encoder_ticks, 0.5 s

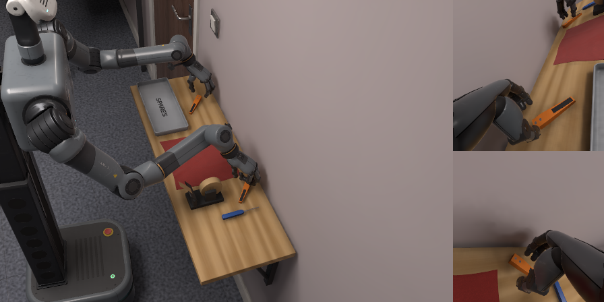R joints 32 12 -28 71 -8 -78 67, 676 -176 911, 0 0 -100, 83 -56 -1, 44, tips 17 17 124, 26 77 125, 6 77 125, -13 40 67. L joints 17 33 -8 89 49 -66 -23, 615 310 912, 0 0 -100, -84 53 0, 44, tips 17 -17 123, 26 -77 125, 6 -77 124, -13 -40 66. Torso joints 760. Base. Camera 254 -1188 2254, 22 63 -74, 97 -24 7
2415,2185,1730,2861,1960,1157,2813,44,17,17,124,26,77,125,6,77,125,-13,40,67,2238,2423,1961,3065,2602,1292,1789,44,17,-17,123,26,-77,125,6,-77,124,-13,-40,66,760,0,0,2048

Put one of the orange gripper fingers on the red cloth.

2429,2179,1726,2818,1961,1184,2822,44,17,16,124,26,76,124,6,76,124,-13,40,66,2230,2417,1956,3058,2597,1307,1784,44,17,-17,123,26,-77,125,6,-77,125,-13,-40,67,761,0,0,2048
